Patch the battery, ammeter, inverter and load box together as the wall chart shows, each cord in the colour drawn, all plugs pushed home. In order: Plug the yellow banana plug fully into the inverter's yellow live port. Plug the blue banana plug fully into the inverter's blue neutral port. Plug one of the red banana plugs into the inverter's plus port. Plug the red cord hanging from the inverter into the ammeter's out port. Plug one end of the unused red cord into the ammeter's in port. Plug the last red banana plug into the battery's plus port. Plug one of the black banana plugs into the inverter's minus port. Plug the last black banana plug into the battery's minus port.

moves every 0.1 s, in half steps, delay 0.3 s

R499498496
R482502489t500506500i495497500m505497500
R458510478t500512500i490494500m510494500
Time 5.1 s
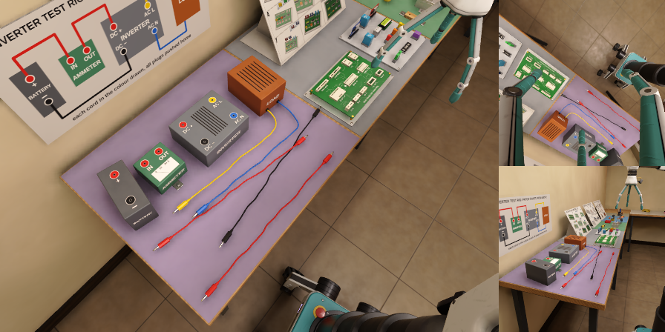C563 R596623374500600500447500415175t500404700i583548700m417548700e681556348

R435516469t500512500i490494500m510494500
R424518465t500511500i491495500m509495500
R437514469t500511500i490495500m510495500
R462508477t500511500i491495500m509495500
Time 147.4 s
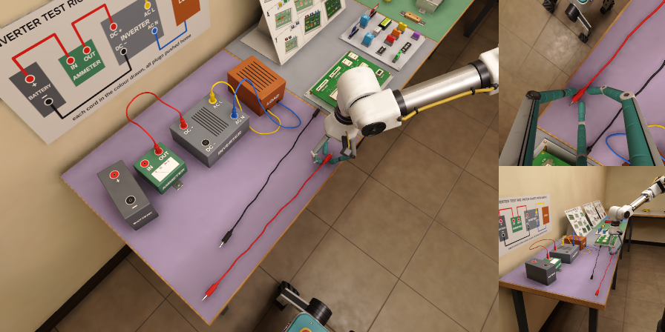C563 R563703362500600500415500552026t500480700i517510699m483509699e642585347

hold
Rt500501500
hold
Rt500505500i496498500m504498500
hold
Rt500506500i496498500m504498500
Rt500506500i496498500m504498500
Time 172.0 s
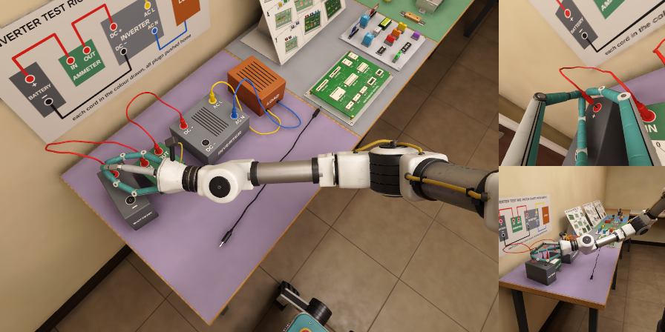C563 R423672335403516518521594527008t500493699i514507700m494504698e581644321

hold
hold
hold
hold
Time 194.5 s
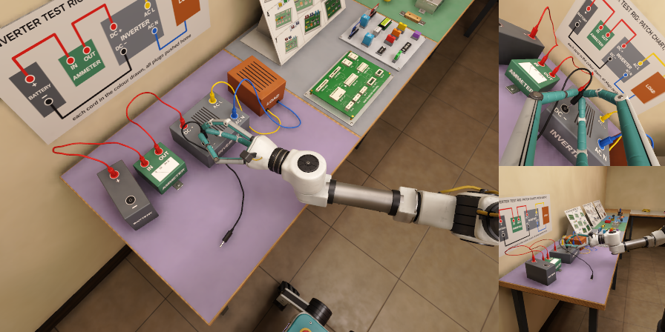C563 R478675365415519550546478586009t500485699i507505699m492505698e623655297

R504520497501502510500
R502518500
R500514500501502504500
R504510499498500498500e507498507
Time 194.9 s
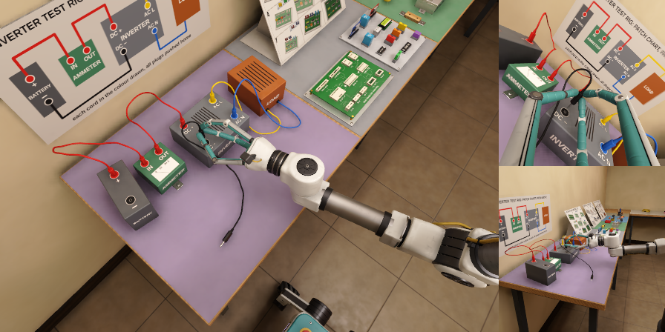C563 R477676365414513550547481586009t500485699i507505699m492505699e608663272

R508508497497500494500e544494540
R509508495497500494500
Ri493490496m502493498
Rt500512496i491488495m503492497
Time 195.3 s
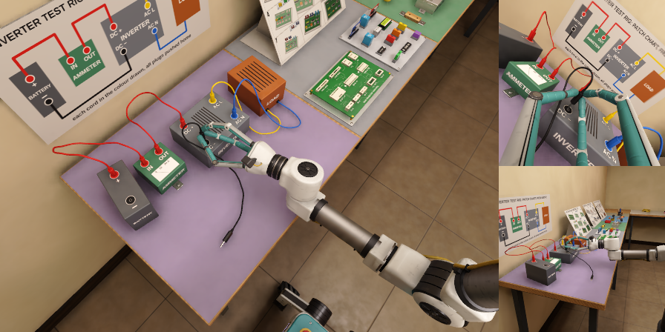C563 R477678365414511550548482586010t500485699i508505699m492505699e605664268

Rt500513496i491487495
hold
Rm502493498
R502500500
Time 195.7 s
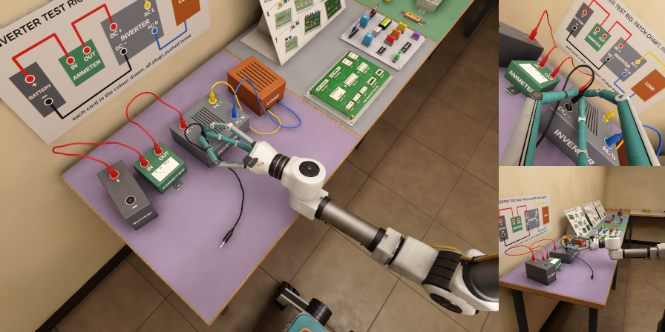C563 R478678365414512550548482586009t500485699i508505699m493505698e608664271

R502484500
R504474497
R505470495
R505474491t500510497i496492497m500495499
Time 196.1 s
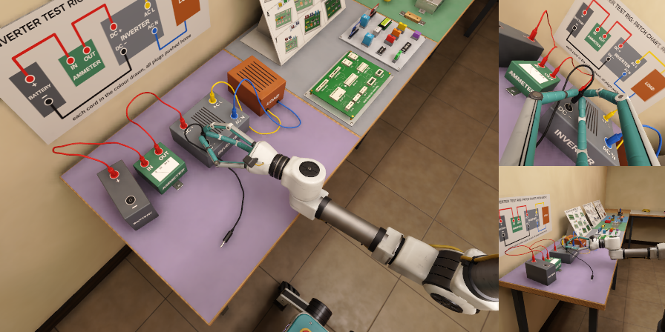C563 R478678365415513550548482586009t500485699i507505699m492504698e610663272

R503482491e527488528
R501488494e515494516
Re507498505
Re502500500
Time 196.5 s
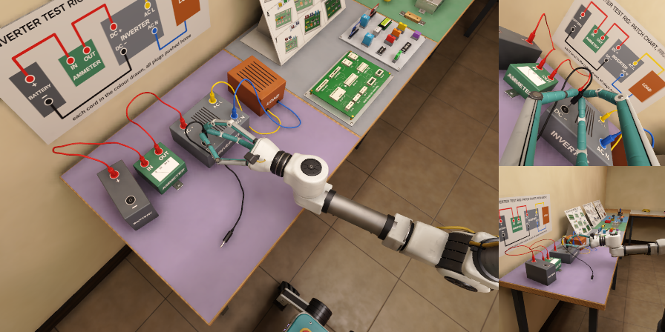C563 R479674365415514550548482586010t500485699i507505699m491505698e617661281

Re500500498
Re500500498
Re500500498
Re500500498
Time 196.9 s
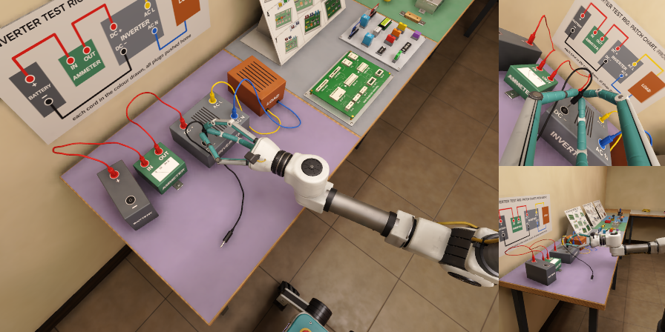C563 R479674365415513550548482586010t500485699i507505699m491505698e618660282

Re500500498
Re499500496
hold
hold
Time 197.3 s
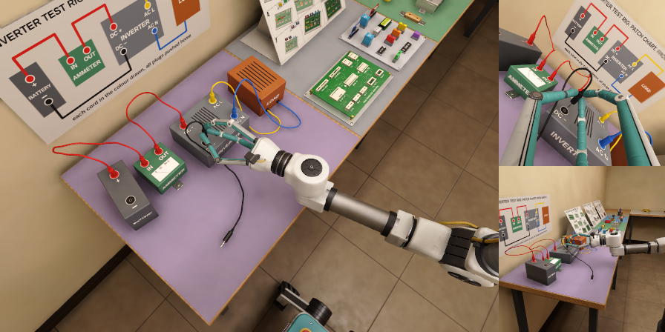C563 R479674365415513550548482586010t500485699i507505699m491505698e618660282

R498506498500500498500
R496514501
R494516503502500498500
R494516503502500498500
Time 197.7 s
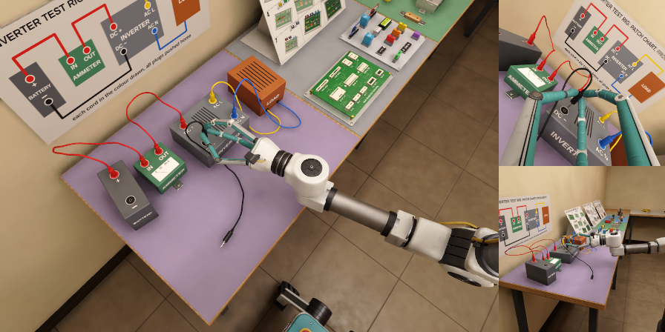C563 R479674365415514550548482586010t500485699i507505699m491505698e618660282

R494512503
R496512501
R500510498497500496500
R503508495497500492500e541482559
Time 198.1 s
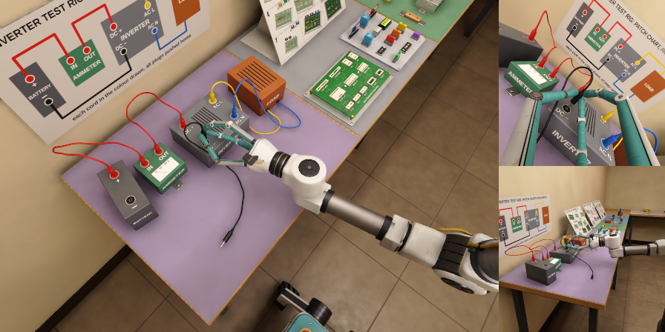C563 R478677365415514550547481586010t500485699i507505699m491505698e614662279

R508504497e543480560
R505506495
hold
hold
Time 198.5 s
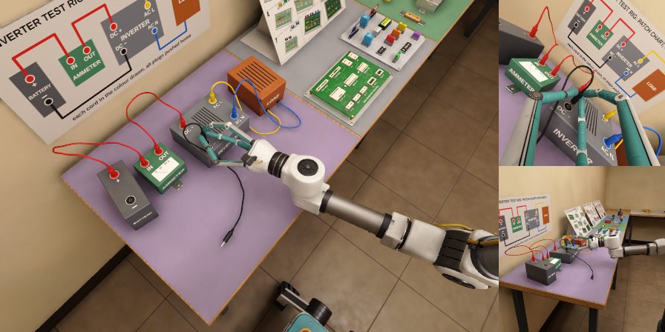C563 R478679366415517550547481586010t500485699i507505699m491505698e617660284

Rt500512496i494490496m503494498
Rt500513496i493489496m505493498
R497500496498500498500t500519493i488485493m511489495
R497502496495500495500t500521492i487484492m512489494
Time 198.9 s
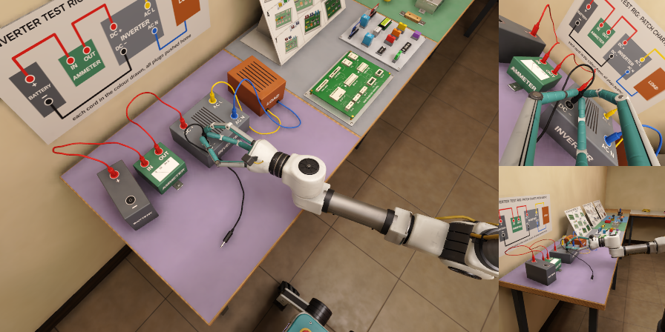C563 R479679365415518550547481586010t500485699i507505699m491505698e618660285

R498506498495500491500t500520492i486483492
R502512498492500487500t500518494m510488495
R504516497492500485500
R504518497492500485500e520464568
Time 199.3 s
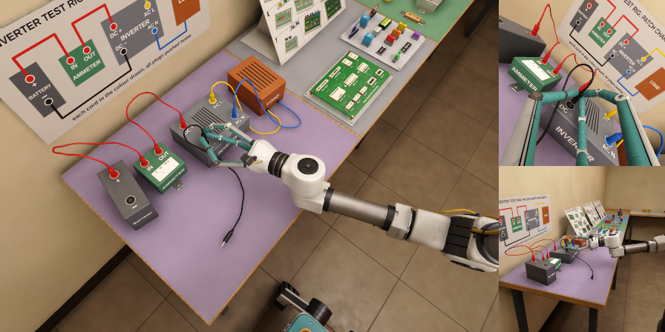C563 R478679365416520550546481587008t500486699i508505699m493505698e621657292

R502514498494500489500m508488495e510476541
hold
hold
Ri485482491m506489495
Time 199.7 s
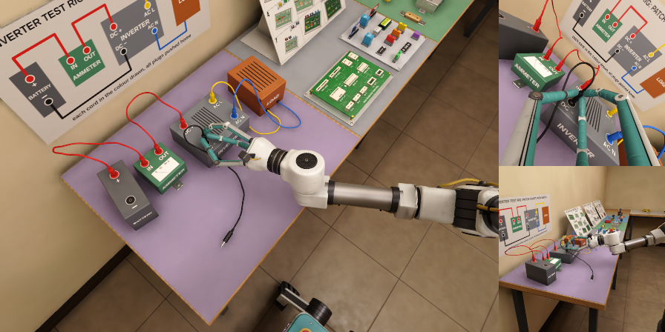C563 R479681365417527549545482587008t500486699i508504699m494504698e624652303

R502512498
hold
R500510498t500514495i488488494m504492497
R500502498497500494500t500505498i496495498m501497499
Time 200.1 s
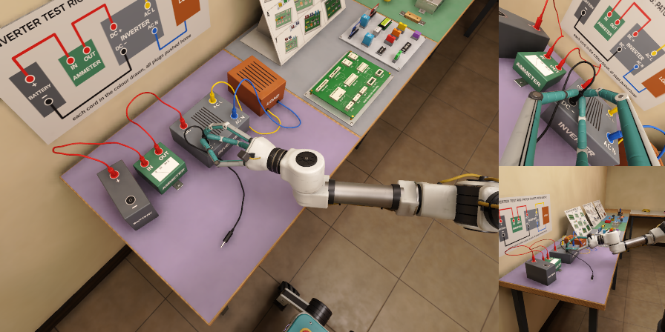C563 R479681365417529549545482587008t500486699i508504699m494504698e624650306

R498492498495500491500t500499500i501500500m499500500
R492482499485500478500t500499500i501500500m499500500
R490476501476500463500t500498500i501500500m498501500
R490476501470500448500t500498500i502500500m498501500
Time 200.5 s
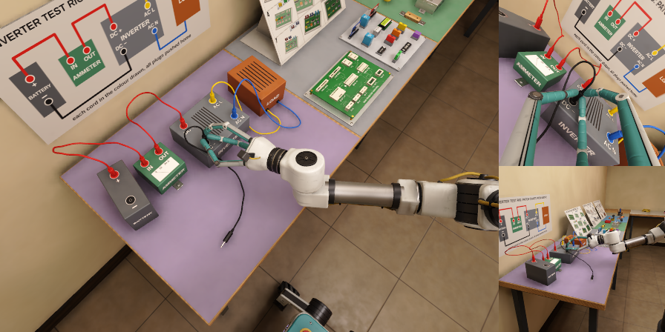C563 R479681365418531548545482588010t500484699i509505699m494505698e624648309

R494480501464500437500t500497500i503502500m498501500
R496482499459500431500t500498500
R491480497454498426500t500501500i504503500m496502500
R486480498449498417500t500501500i504502500m495502500
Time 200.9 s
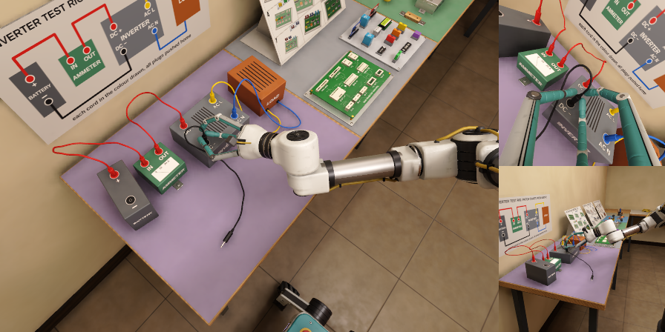C563 R477679366426551544542484589015t500482699i511506699m491506698e622637326

R480476499444498409500m496502500
R478476499442498410500m498501501
R479476497447498419500
R487480494461498443500
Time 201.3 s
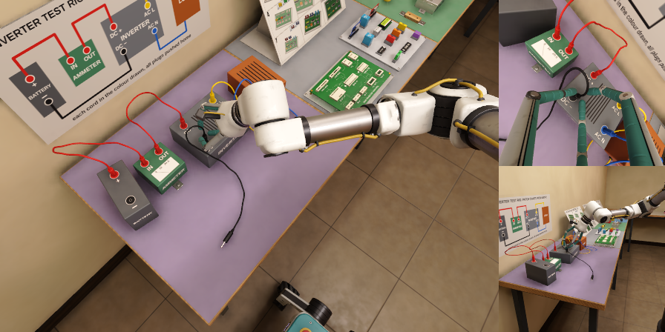C563 R477680367463590524536490593023t500481699i516509699m486509698e595619346

R495486491
R501492494492500487500m499500500
hold
hold
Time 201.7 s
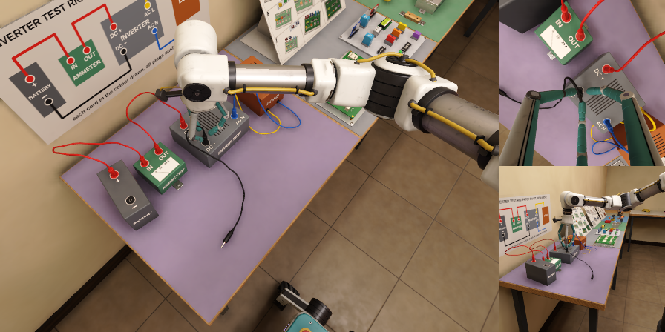C563 R477678365498600501533500594024t500482699i516509699m485509699e568610346

Ri500501500
Rt500504500i497498500m504498500
hold
Rt500504500i497498500
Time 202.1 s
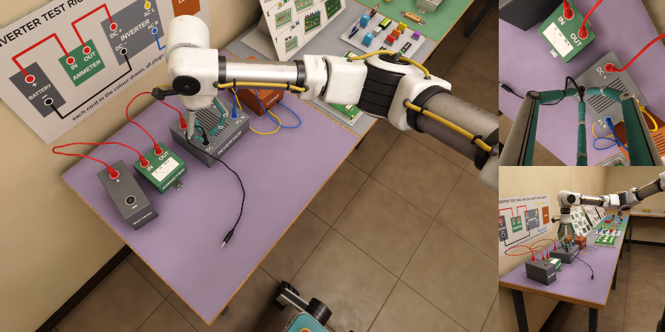C563 R477677365500600500533500594024t500482699i516509699m484509699e567610346

Rt500504500i497498500m503498500
Ri497499500m503498500
Rt500504500i497499500m503498500
Rt500504500i497498500m503498500
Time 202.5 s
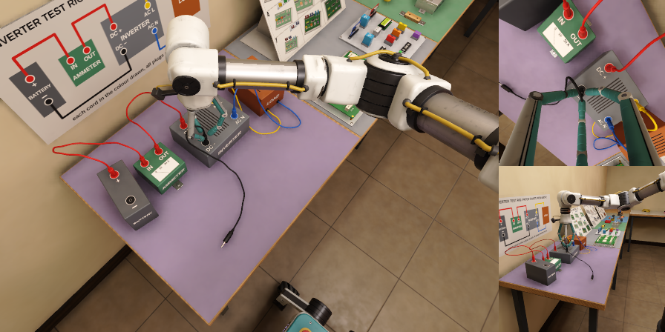C563 R477677365500600500533500594015t500487699i512507699m488507699e567610346

Rt500504500i497498500m503498500
Rt500504500i497498500m503498500
Rt500499500i497498500m499500500
Ri496498500m499500500
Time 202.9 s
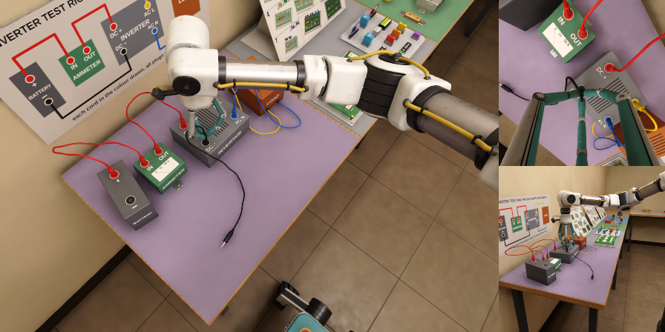C563 R477677365500600500533500594006t500491699i509505699m492505699e567610346

Rt500505499i496498499m506497498
Rt500513496i488493494m515492494
Rt500515494i485492492m518490492
R500502498t500516494i482490491m520488491
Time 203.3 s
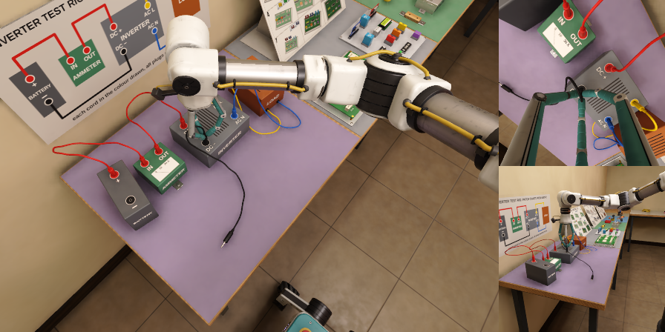C563 R477677365500600500533500594004t500491699i506503699m492504699e567610346

R502510498t500515494
R502520498
R501528496t500517493i480488490m522486489
R501536496t500519492i478487489m525485488
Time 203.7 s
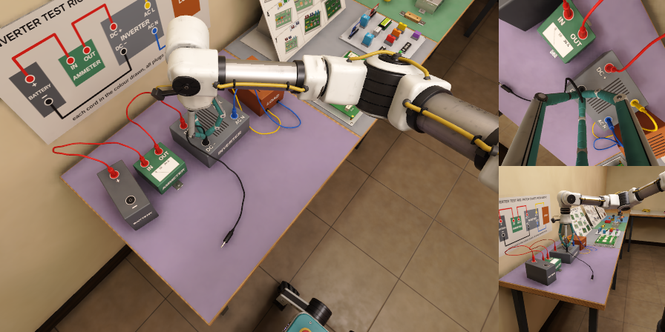C563 R477678365500600500533500594001t500494699i505503698m493505699e567610346

R501540496t500521491i475485487m527483486
R502540498
hold
hold
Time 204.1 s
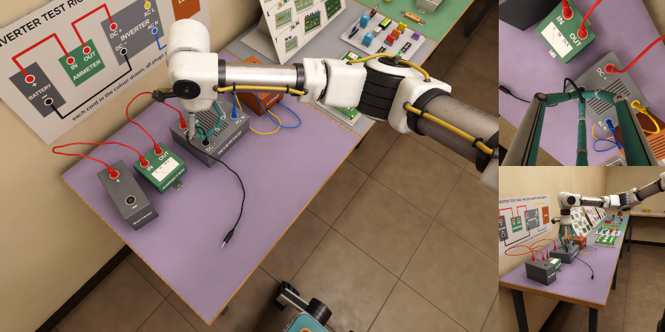C563 R477679365500600501533500594001t500494698i505503698m493505698e567611345

hold
R502516498i476486488
R500496498t500514494i483490491m521488491e505492507
R500480498t500500499i498498498m505497498
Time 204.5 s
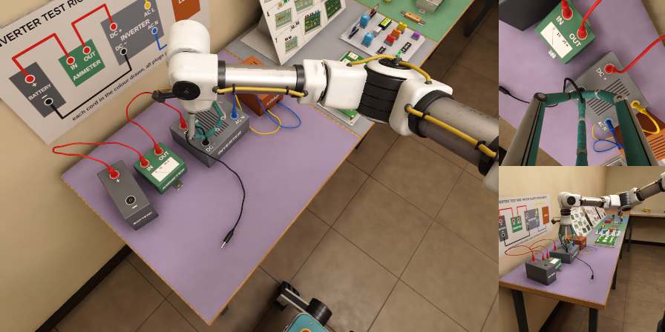C563 R477679365500600501533499594001t500494698i505503698m492505698e566611345

R500464498t500489501i510505501m493504501
R501434496t500488501i512507502m491505501
R501408492500496502500t500489501i512507502m490506501
R505398477500474500500t500496501i505503501m496502501
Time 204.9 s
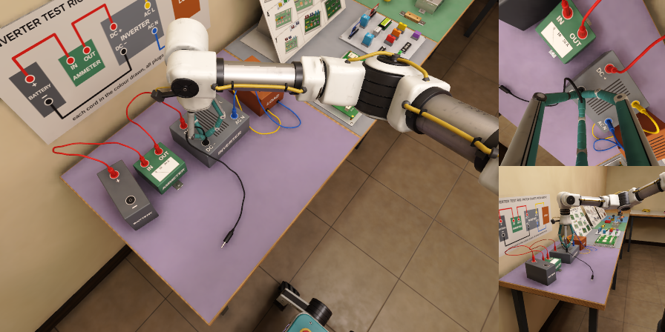C563 R477678366501600500533500594005t500490698i506503697m492505698e566609346

R507400463500448500500t500500501i501501500
R509426438500420498500t500501500i499500500
R512452421500402500500e516476514
R514482415500390498500
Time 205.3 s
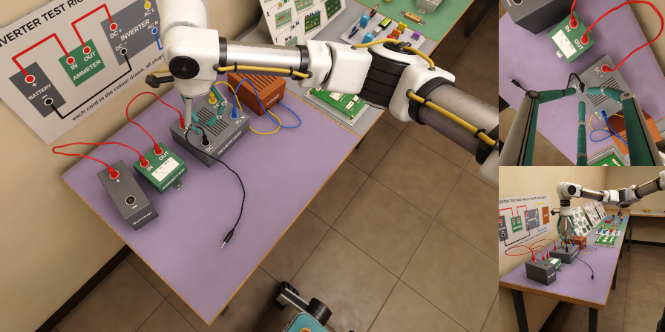C563 R477662363500600500521500598027t500480700i517510699m483510700e567604349

R514498417500386500500
R512510419498384498500
R513516423498384498500
R511520428498384498500
